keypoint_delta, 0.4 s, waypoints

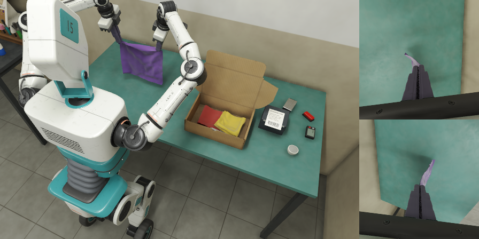R -98 731 1052, -21 92 33, -33 25 -91, 2. L -307 734 1126, 9 97 25, 32 -26 91, 3. Base. Camera 1018, 0 77 63, 100 -1 0

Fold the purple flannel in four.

R504529499498500495501498504 L499543501502499504499502496 B500500500
